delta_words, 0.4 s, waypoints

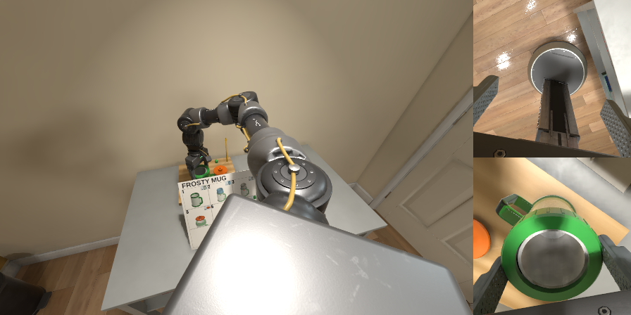R -184 604 603, 0 100 0, -50 0 -87, 92. L -341 227 -89, 0 100 0, 39 0 92, 110. Base. Head -67 40. Camera 762, 0 65 76, 100 0 0

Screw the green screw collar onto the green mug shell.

R down 3 near 1 cw 50 close 16 L left 1 away 1 B500500500 E501500
